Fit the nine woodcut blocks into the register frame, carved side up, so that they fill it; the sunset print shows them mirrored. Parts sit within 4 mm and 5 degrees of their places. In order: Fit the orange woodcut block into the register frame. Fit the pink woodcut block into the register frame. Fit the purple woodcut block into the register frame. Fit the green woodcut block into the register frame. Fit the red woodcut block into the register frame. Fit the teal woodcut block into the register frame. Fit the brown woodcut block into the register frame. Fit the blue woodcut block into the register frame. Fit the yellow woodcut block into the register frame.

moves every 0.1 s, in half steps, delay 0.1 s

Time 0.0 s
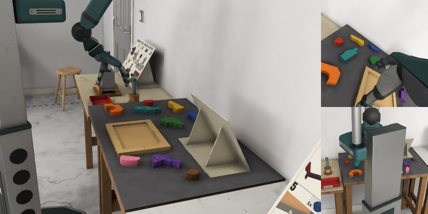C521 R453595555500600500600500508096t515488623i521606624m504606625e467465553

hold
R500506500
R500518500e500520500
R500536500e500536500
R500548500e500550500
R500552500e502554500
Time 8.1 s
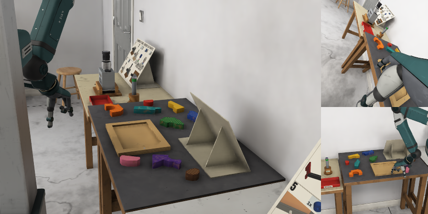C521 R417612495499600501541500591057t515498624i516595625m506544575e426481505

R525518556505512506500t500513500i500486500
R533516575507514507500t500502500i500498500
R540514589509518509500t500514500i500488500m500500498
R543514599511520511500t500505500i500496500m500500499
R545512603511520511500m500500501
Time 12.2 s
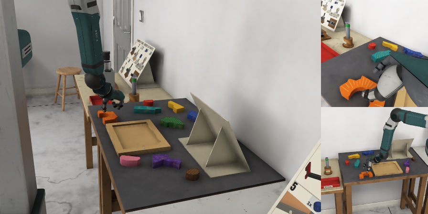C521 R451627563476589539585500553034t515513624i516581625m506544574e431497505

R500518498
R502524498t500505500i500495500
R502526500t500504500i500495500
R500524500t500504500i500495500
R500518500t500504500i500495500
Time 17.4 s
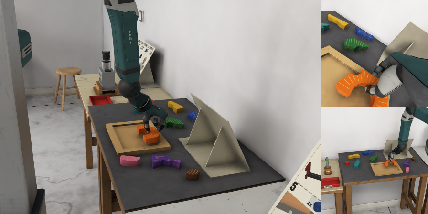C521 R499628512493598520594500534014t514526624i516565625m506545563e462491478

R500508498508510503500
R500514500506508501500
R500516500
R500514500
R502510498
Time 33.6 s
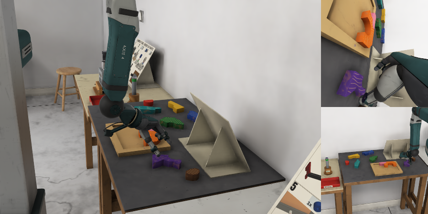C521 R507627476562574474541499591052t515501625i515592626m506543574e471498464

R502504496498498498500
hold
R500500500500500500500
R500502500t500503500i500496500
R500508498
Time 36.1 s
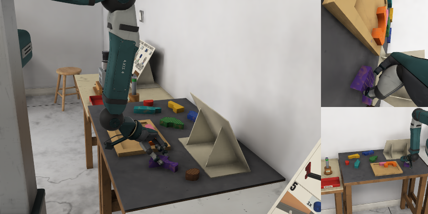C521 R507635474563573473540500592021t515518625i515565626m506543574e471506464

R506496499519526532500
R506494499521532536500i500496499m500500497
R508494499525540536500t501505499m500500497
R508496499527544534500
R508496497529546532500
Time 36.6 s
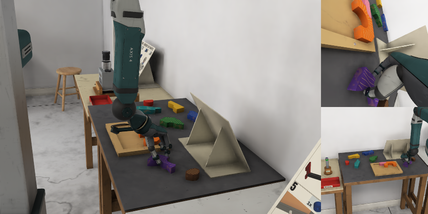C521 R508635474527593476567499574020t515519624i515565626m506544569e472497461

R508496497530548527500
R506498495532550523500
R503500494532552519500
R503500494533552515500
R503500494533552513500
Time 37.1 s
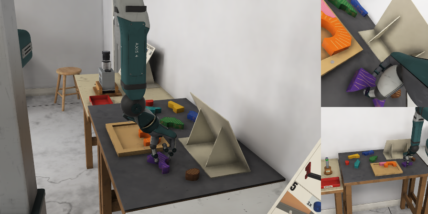C521 R508635474501600498593499537019t515519624i515565626m506543569e473495458

R501500494535550509500
R499500492537550507500
R497502492538550503500
R497502490540548501500
R497502492538544497500
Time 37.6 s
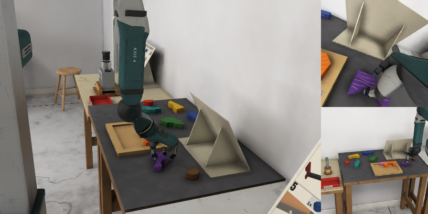C521 R508635474503595531600500492019t515520624i515564626m506543569e474498455

R497502492536538495500
R497502494531530491500
R496504496525522492500
R498502498516514495500
hold
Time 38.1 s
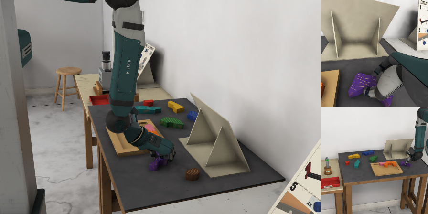C521 R508635473517584551595500468019t515520624i515564626m506543569e475504454

hold
R500484500t500505500i501494499m500500499
R498466504500498500500t500509499i501491498m500500497
R494454521500494500500t501509499
R489452541500490500500t501511498i502490497m500500497
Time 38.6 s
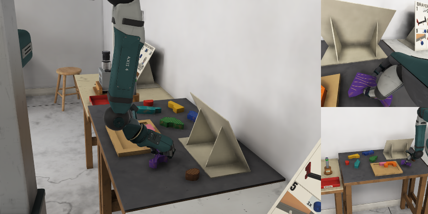C521 R508629475517584552595500469019t515520624i515564626m506544567e474499455

R482458570500484500500m500500497
R476468590500478500500
R473478603498476500500
R471486607498474500500t501512498i501489497m500501499
R471492609500476502500t501513498i501488497
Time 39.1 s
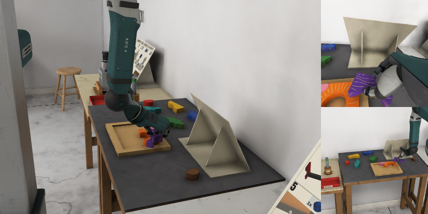C521 R502622494508584553599500485018t515520624i516563626m506544564e470492466

R471492611500476500500
R469494611500476500500i502487496
R469498609500478500500
R471500603500480500500
R474502593500482500500
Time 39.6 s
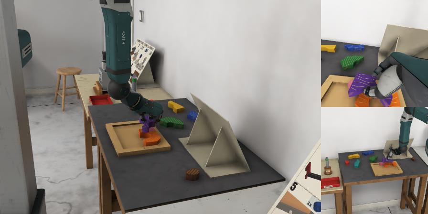C521 R494621524496584553600500507019t515520624i516563626m506545563e458491483

R477504580500484500500
R480508566500488500500
R486514545500492500500
R492518525500496500500
R495512510
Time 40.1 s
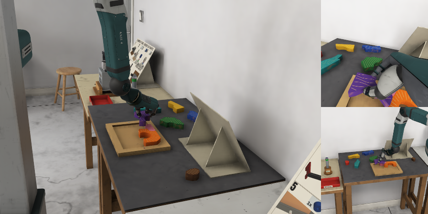C521 R490624539491585552599500517019t515520624i516563626m506545563e453495489

hold
hold
R500500500500500500500
hold
R502504502
R502510500
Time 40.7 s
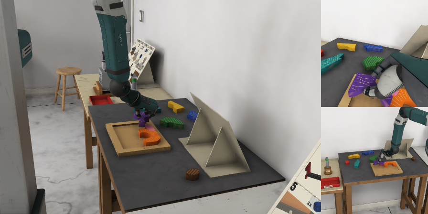C521 R490625539491585553598500517019t515520624i516563626m506545563e453496490

R502516500
R500520500
R500518498
R502514498
R504508496
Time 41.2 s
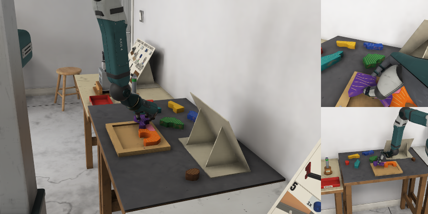C521 R490629539491585553599500517019t515520624i516563626m506545563e453501490

R504506496
R502508498500500500500
R500512500t502511498i501489497
R500512500t502507499i501493498
R502508500t501506499i500494499m500500501
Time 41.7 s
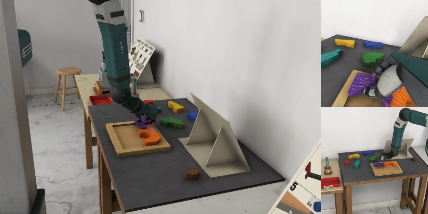C521 R491631539491585552599500517019t515520624i515563626m506545563e454503489

R502506500t501507499m500500502
R502502500
Ri501493498m500500502
hold
hold
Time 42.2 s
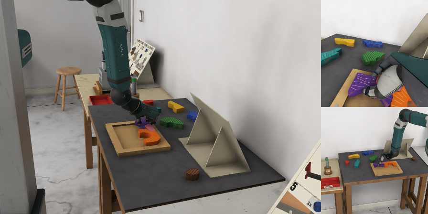C521 R491632539491585552599500517019t516520624i515564626m506544565e454504489

Rt500504499i500497499
Rt500501500i500500501m500500499
Rt500498500i500502500
Rt500496500i500504500
Rt500490500i500515499m500500502
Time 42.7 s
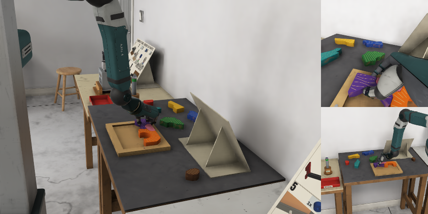C521 R491632539491585552599500517021t515519624i515565626m506544565e454504489

Rt500490500i500514499
Rt500497500i500508499m500499507
Rt500504500m500499507
Rm500500506
hold
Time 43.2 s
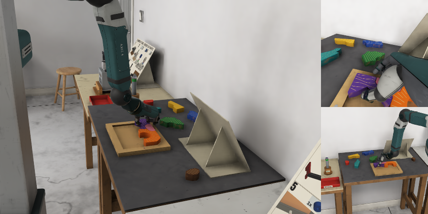C521 R491632539491585552599500517034t515512625i515579625m506543571e454504489

hold
Rm500500501
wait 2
R500482500498498500500
R498464502498496498500
R493456509491484489500
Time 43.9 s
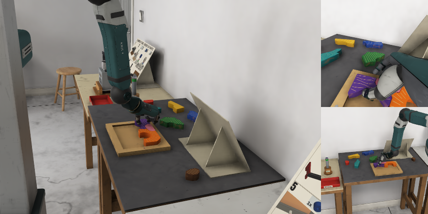C521 R491629539491585552598500518031t515515625i515579625m506543574e454500489

R483462514480468478500
R477472518473456468500
R474484522471450464500
R470494523469450463500
R472498521471452464500
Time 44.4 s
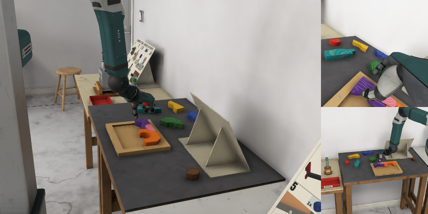C521 R486623542501596529582483555031t515515625i515579625m506543574e450493492

R473500518475458468500
R477502516480464474500
R483502512486474481500
R489502507491482487500
R492500505495490492500
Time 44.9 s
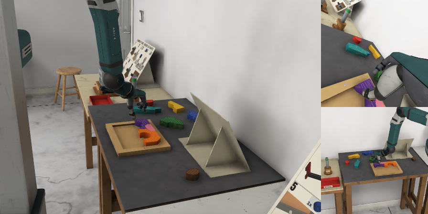C521 R482624545516598515558478578031t515515625i515579625m506543574e446493495

hold
hold
hold
R500500500 B503500496
B512500484
B525499467
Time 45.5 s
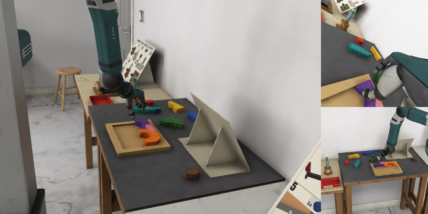C521 R482623545517597515557478579031t515515625i515579625m506543574e447493496

R502502504 B538498451
R502504504 B547498440
B553497433
R502500498 B555496428
B553496429
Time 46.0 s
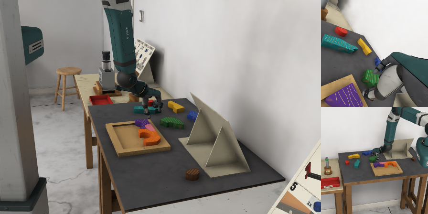C521 R501624548519597512570478568031t515515625i515579625m506543574e458493505

B548497439
B539498451
R498498498 B528499466
R498498498 B514499482
R498498498
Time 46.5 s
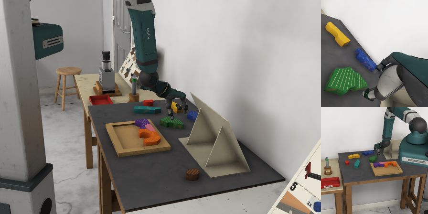C521 R525624546521598507583478552031t515515625i515579625m506543574e474493513

R498498498
hold
hold
R498490504496496498500t500497500i500503500
R496480504492490495500t500486500i500514500
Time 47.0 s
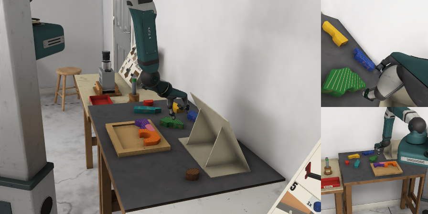C521 R525623546521597507583478552031t515515625i515579625m506543574e473493513

R491482509485482491500t500485500i500515500
R487492517481474486500
R486502521474466482500
R482506522470462480500
R480510524468458479500
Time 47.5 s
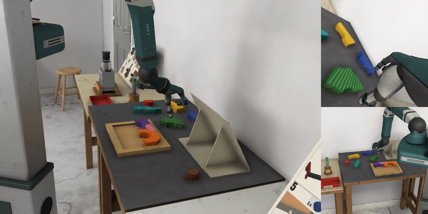C521 R523621549532595496567480572054t515500625i515594625m506543574e471490517

R480512524468458477500
R482514524468460477500
R482514522472464478500
R483516517476468482500
R485518515481474484500
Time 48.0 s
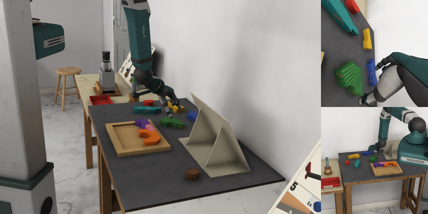C521 R519624554553584486535493594054t515499625i515594625m506543574e468494522

R491520511487482489500
R493520507491488493500
R496514504
hold
hold
